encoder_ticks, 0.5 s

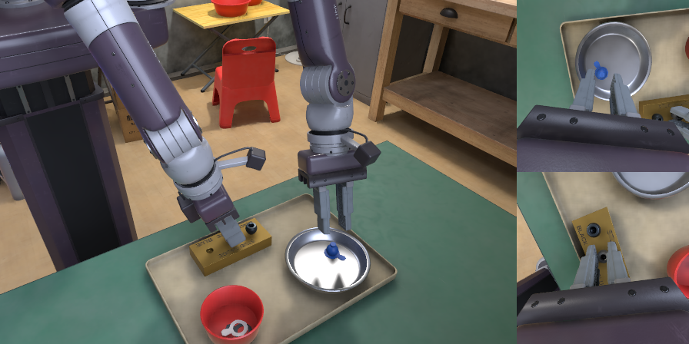R joints -34 55 41 58 -130 -18 -88, 439 130 45, 7 33 -94, 97 -26 -2, 17. L joints 14 60 16 85 -100 -12 -114, 543 259 72, 32 -13 -94, -37 -93 0, 26. Torso joints 819. Camera 860 -134 531, -64 49 -59, 61 80 0
1660,2671,2514,2707,569,1847,1050,17,2203,2731,2228,3017,915,1911,751,26,819

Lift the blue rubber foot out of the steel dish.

1660,2669,2515,2710,569,1848,1051,32,2202,2734,2230,3013,918,1911,749,26,819
